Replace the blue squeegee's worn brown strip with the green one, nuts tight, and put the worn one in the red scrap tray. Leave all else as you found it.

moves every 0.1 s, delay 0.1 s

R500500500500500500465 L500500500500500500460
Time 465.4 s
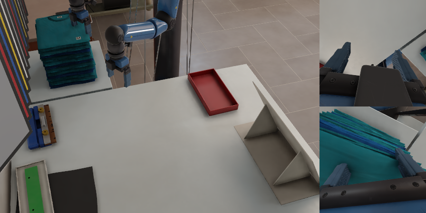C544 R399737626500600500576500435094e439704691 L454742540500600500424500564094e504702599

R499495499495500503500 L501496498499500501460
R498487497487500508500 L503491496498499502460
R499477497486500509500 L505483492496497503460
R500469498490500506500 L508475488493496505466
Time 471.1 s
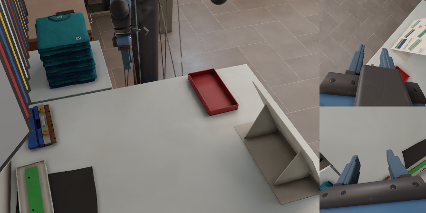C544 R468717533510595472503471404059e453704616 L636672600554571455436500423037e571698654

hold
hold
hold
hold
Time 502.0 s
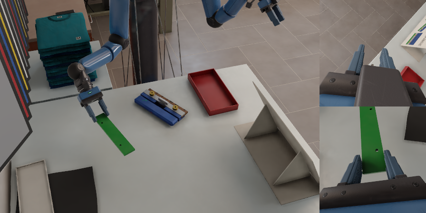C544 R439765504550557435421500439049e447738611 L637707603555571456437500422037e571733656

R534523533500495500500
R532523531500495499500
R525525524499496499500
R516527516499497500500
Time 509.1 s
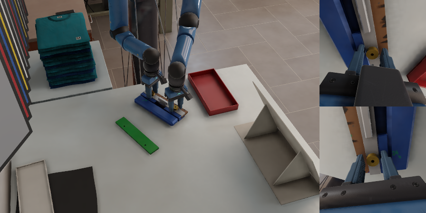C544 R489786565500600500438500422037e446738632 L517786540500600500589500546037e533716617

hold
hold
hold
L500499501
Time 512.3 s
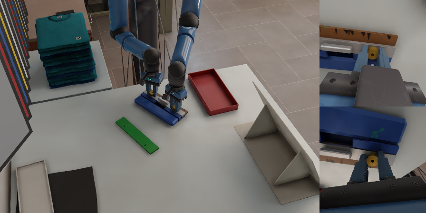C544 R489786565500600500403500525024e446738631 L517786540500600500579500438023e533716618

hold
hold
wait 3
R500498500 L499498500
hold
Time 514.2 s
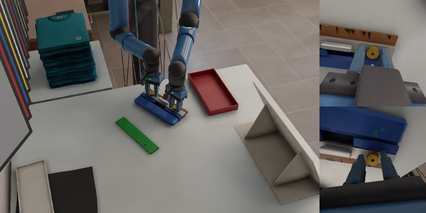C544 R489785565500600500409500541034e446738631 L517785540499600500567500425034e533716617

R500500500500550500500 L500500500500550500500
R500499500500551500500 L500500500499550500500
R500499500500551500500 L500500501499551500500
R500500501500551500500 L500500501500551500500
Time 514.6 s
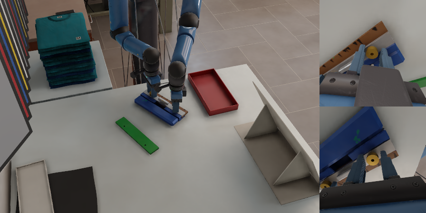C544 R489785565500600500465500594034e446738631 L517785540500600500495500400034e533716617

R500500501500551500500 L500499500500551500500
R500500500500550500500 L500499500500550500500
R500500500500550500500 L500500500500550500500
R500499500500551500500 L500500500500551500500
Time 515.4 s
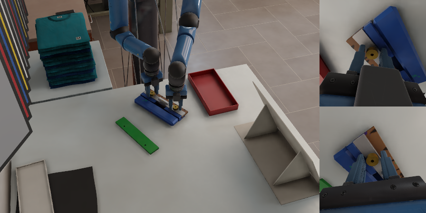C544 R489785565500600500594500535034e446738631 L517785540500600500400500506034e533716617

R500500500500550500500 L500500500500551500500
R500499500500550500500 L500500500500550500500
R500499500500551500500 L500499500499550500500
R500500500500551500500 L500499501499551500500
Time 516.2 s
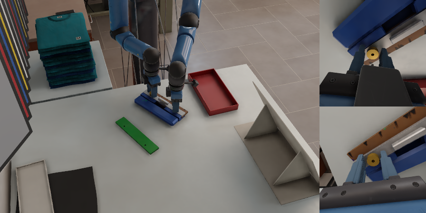C544 R489785565500600500535501406034e447738631 L517785540500600500506500600034e533716617

R500499500499551500500 L500499500500550500500
R500499500499546500500 L500499500499545500500
R500500500500527500500 L500500500499527500500
hold
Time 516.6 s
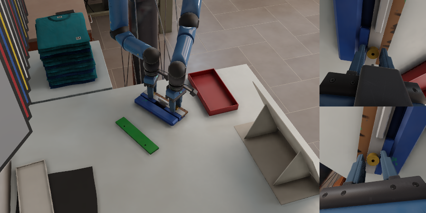C544 R489785565500600500467500406034e446738631 L517785540500600500569500573034e533716617

hold
R500499500500500500479 L499500500500500500480
hold
L500499500
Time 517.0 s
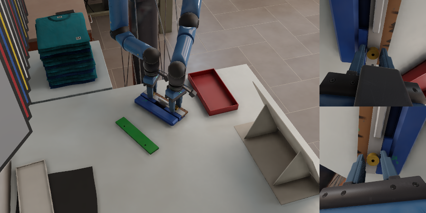C544 R489785565500600500464500407034e447738631 L517786540500600500571500570034e533716618

R500500501
hold
L500499500
hold
R500500501500486500500 L500499500500486500500
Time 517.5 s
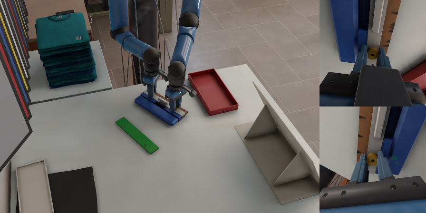C544 R489785564500600500464500407023e447738631 L517786540500600500571500570025e533716618

R500500501500465500500 L500499500500465500500
R500500501500453500500 L500499500500453500500
R500500500500449500500 L500499500500450500500
R500500500500449500500 L500499500500449500500
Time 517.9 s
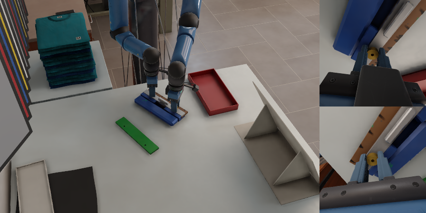C544 R489785565500600500518500402023e447738631 L517785540500600500524500597025e533716618

R500500500500449500500 L500499500500449500500
R500500500500449500500 L500499500500449500500
R500500500500449500500 L500499501500449500500
R500500500500450500500 L500499501500449500500
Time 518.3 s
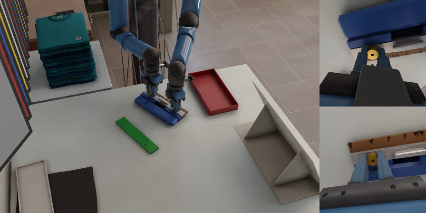C544 R489785565500600500582500443023e446738631 L517785540500600500448500585025e533716617

R500500500500450500500 L500499501500450500500
R500500500500449500500 L500499501500450500500
R500500500500449500500 L500499501500449500500
R500501500500449500500 L500499501500449501500
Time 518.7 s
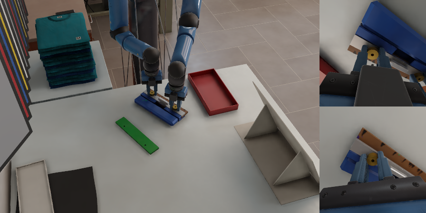C544 R489785565500600500598500518023e446738631 L517785540500600500403500524025e533716618

R500501500500449500500 L500499500500449501500
R500501500500449500500 L500499500500449500500
R500501500500449500500 L499499500500449500500
R501501500500450500500 L499499500500450501500
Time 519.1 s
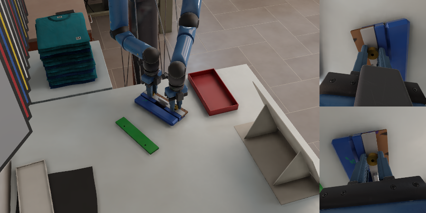C544 R489785565500600500557500582023e446738631 L517785540500600500415500448025e533716618

R501501500500449500500 L499499500500450501500
R501501500500449500500 L499499500500449501500
R501501500500449500500 L499499500500449501500
R501501500500449500500 L499499500500449501500
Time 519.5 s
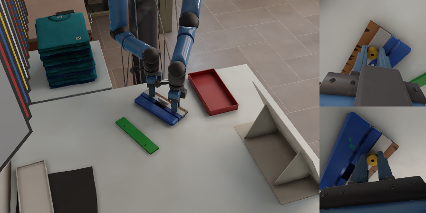C544 R489785565500600500482500598023e446738631 L517785540500600500476500403025e533716618

R501501500500449500500 L499499500500449501500
R501501500500450500500 L499499500500449500500
R500501500500450500500 L499499500500450500500
R500501500500449500500 L499499499500450500500
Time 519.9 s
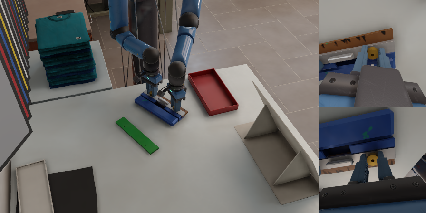C544 R489785564500600500418500558023e447738631 L517785540500600500552500415025e533716618

R500501500500449500500 L499499499500449500500
R500501500500463500500 L499499499500462500500
R500501500500484500500 L500499500500484500500
R500501501500496500500
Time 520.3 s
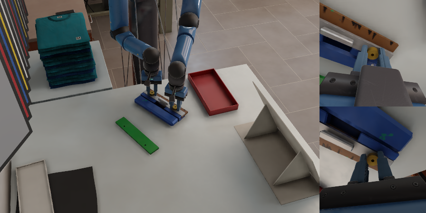C544 R489785564500600500400500499023e447738631 L517785540500600500592500461025e533716617

hold
R500501501500500500511 L500499500500500500510
hold
hold
hold
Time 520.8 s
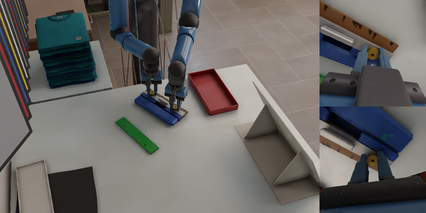C544 R489785564500600500400500497023e447738631 L517785540500600500592500462025e533716617

L500500500
R500500500
hold
R500499500500514500500 L500500500500513500500
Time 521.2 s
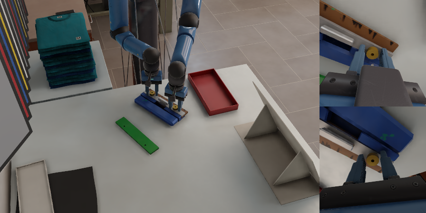C544 R489785565500600500400500497034e446738631 L517785540500600500592500461035e533716617

R500499500500535500500 L500500500500535500500
R500500500500547500500 L500500501500547500500
R500500500500551500500 L500500501500550501500
R500500500500551500500 L500500500500551501500
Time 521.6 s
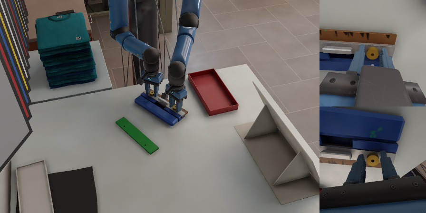C544 R489785565500600500413500549034e447738631 L517785540500600500559500420035e533716617

R500500500500551500500 L500499500500551500500
R500500500500551500500 L500499500500551500500
R500500500500551500500 L500500500500551500500
R500499500500551500500 L500500500499551500500
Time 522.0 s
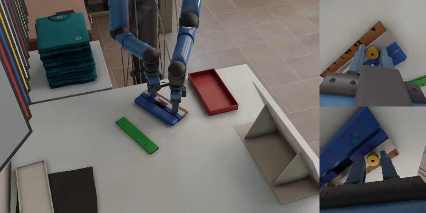C544 R489785564500600500474500597034e446738631 L517785540500600500485500401035e533716617

R500499500500550500500 L500500500499551500500
R500500501500550500500 L500500501500550500500
R500500501500551500500 L500499500500550500500
R500500500500551500500 L500499500500551500500
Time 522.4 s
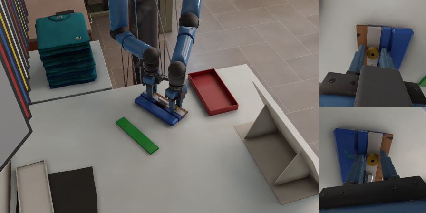C544 R489785565500600500550500587034e446738631 L517785540500600500419500441035e533716618

R500500500500550500500 L500500500500551500500
R500500500500550500500 L500500500500550500500
R500499500500551500500 L500500500500550500500
R500499500500551500500 L500500500500551500500
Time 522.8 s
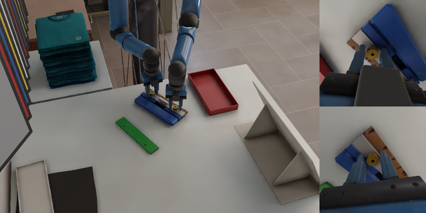C544 R489785565500600500597500526034e446738631 L517785540500600500401500515035e533716618

R500500500500551500500 L500499500500551500500
R500500500500551500500 L500499500500551500500
R500500500500550500500 L500500500500550500500
R500500500500551500500 L500500501500551500500
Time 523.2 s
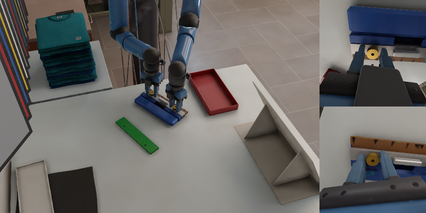C544 R489785564499600500587500450034e447738631 L517785540499600500441499581035e533716617

R500500500500551500500 L500500501499551500500
R500499501500550500500 L500500500499550500500
R500499501500550500500 L500500500500551500500
R500500500500551500500 L500499500500551500500
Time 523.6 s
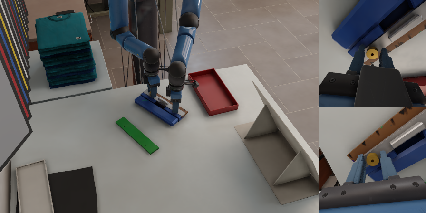C544 R489785565500600500526501404034e447738631 L517785540500600500515500599035e533716618

R500500500499551500500 L500500500500550500500
R500500500499537500500 L500500500500537500500
R500500500500516500500 L500499500500516500500
hold
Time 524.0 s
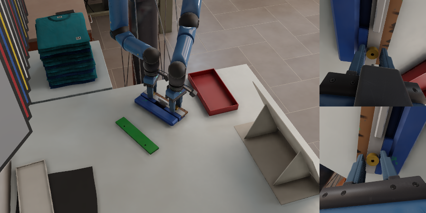C544 R489785564500600500465500406034e446738631 L517785540500600500570500571035e533716617

hold
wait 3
L500501501
hold
hold
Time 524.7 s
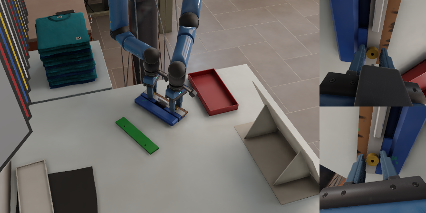C544 R489785564500600500464500407034e447738631 L517785540500600500571500571035e533716617

R500500501500500500480 L500499500500500500479
hold
R500499500
hold
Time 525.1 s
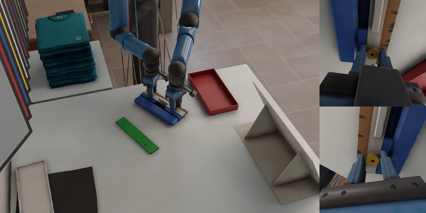C544 R489785565500600500464500407030e447738631 L517785540500600500571500571024e533716617

hold
hold
hold
R500499500500486500500 L500500500500487500500
R500499500500465500500 L500500500500466500500
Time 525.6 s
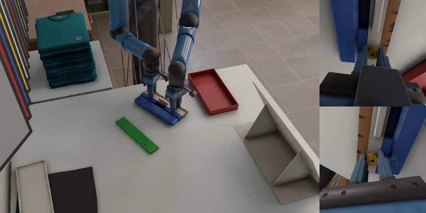C544 R489785565500600500467500406024e447738631 L517785540500600500568500573023e533716617

R500499500500453500500 L500500500500453500500
R500499500500450500500 L500500500500449500500
R500499500500449500500 L500500500500449500500
R500499500500449500500 L500500500500450500500
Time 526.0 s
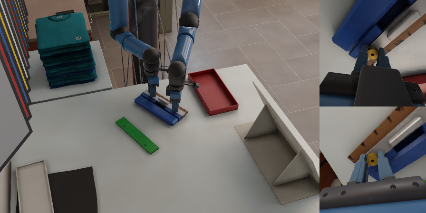C544 R489785565500600500537500407024e447738631 L517785540499600500504500600023e533716618

R500499500500450500500 L500500500500449500500
R500499500500450500500 L500500500500449500500
R500499500501449500500 L500500500500449500500
R500500500501449500500 L500500500500449500500
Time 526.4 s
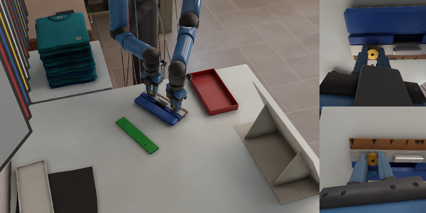C544 R489785565500600500592500460024e446738631 L517785540500600500433500574023e533716618

R500500500500449500500 L500500500501449500500
R500499500500449500500 L500500500501449500500
R500500500500449500500 L500500500500450500500
R500500500500449500500 L500500500500450500500
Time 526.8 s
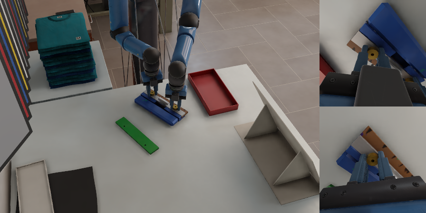C544 R489785565500600500593500537024e447738631 L517785540500600500400500504023e533716618

R500500500500449500500 L500500500500449500500
R500500500500449500500 L500500500500449500500
R500500500500449500500 L500500500500449500500
R500500500500450500500 L500500500500449500500
